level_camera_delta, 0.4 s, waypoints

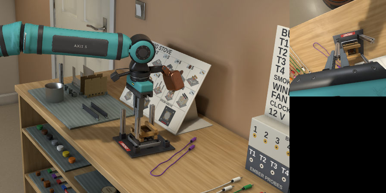R 4 631 1465, 0 100 0, -45 0 89, 16. Base. Camera 795, 2 36 93, 100 -4 0

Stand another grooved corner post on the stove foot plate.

R501525500500500499491 B500500500
